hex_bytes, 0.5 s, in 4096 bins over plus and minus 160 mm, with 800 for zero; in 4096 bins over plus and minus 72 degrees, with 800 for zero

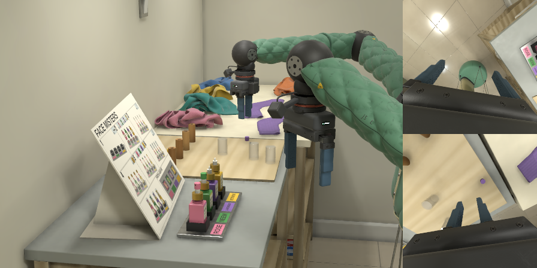R 140 527 2223, 0 100 0, 60 0 80, 32. L 199 406 1235, 0 100 0, -41 0 91, 110. Camera 642, 0 26 97, 100 1 0

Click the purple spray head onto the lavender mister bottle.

8E7A0E921800800800B667FC8097FC800800800000
